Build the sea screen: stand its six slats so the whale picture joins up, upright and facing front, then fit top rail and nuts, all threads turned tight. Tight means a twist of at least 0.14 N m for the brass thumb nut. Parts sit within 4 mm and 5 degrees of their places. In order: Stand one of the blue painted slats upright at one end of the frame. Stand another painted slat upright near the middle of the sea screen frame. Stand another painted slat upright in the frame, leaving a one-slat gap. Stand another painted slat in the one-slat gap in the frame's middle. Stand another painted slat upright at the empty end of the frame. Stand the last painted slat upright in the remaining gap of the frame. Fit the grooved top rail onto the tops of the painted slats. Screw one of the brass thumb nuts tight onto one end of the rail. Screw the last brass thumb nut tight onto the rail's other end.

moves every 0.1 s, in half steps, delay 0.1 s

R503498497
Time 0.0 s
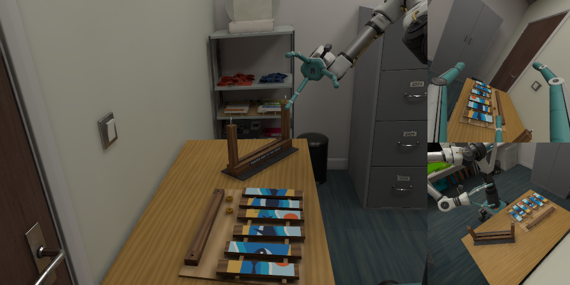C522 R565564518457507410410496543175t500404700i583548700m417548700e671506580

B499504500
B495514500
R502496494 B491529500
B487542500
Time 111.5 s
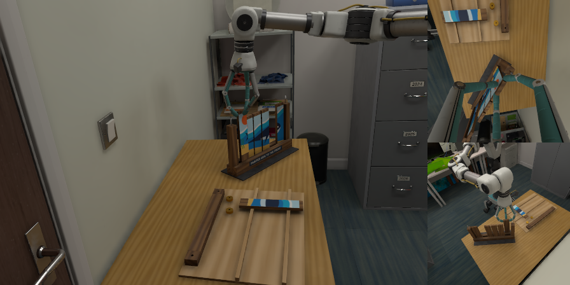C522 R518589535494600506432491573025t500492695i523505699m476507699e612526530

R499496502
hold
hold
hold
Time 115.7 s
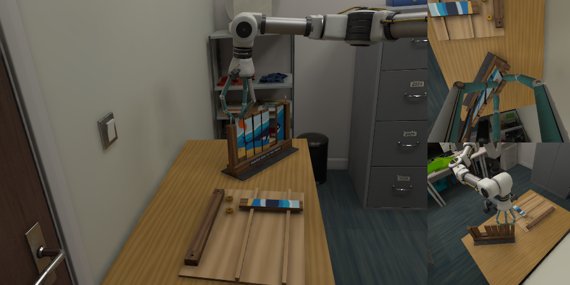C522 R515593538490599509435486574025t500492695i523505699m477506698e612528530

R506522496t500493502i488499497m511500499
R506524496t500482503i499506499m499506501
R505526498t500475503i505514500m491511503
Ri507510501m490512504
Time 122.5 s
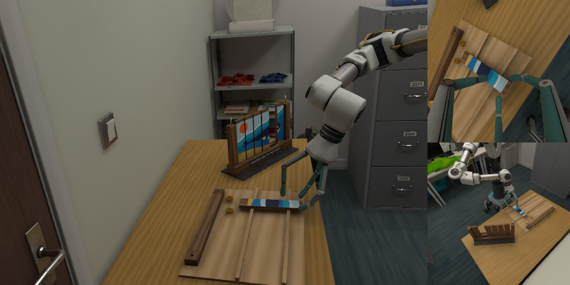C522 R549634469460591508589541481059t500464699i531518700m469518699e627546534

R503514499
R501508498
R501502498
hold
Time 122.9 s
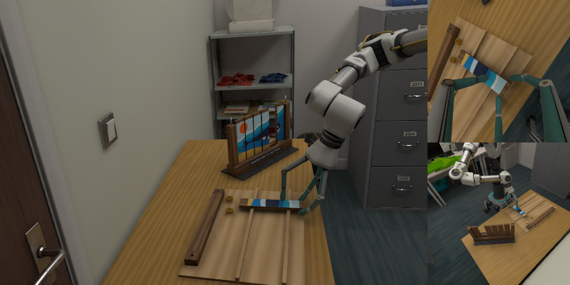C522 R549638469460591508589541481059t500464699i531518700m469518699e627547533

Rt500503500i497498500m502499500
Rt500508500i492496500m507496500
Rt500512500i489494500m510494500
Rt500512500i489494500m510494500
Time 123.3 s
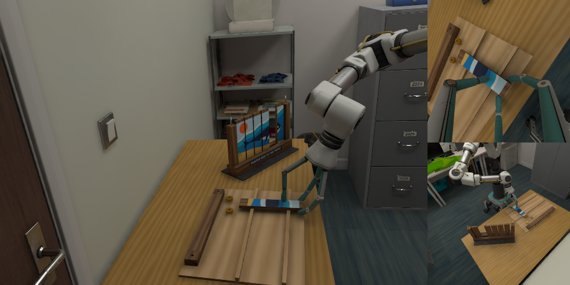C522 R549638469460591508589541481048t500470699i526515700m473515699e627547533

Rt500500499i498499499m501500500
Rt500500499i493497497m507498498
Rt500505498i487494496m513495496
Rt500511497i482491494m518491494
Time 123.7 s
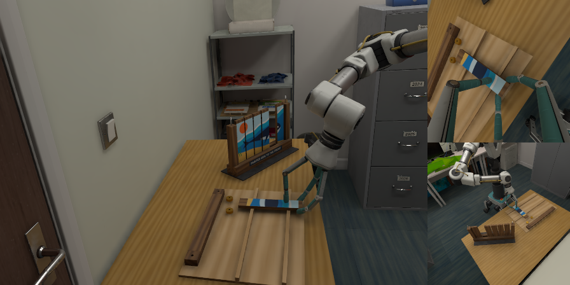C522 R549638469460591508589541481040t500476699i524512699m475512700e627547533

hold
hold
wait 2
R501494498
R501490498
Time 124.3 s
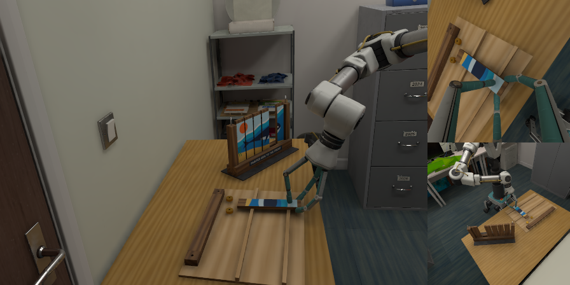C522 R549638469460591508589541481031t500485696i523508699m476508698e627547533

R498476499
R496462500499500497500
R487440501498500493500
R480422503498500489500
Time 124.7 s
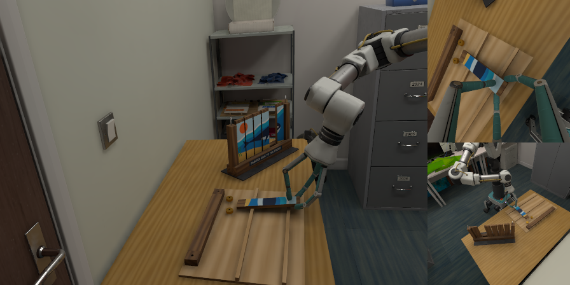C522 R548634469460591508589541481030t500486696i523507698m476507698e627546534

R466404506496500482500m517497496
R450390509496500477500
R434386512495500473500
R420386513494500470500
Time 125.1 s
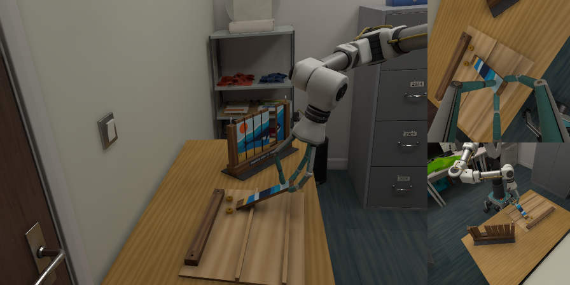C522 R543620470470595507593531480030t500486696i523507698m476508698e623543533

R409392515493500472500
R402400517495500475500
R404408518496498482500e421474456
R410414518498496489500
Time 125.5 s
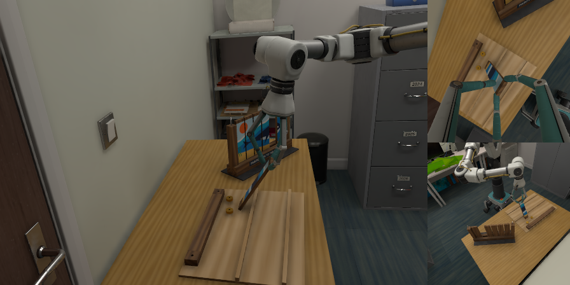C522 R529604473485599503597516479030t500486696i523507698m476507698e611540527

R427420524500492494500
R446426531501484498500
R474438542501470498500
R498450552501458498500
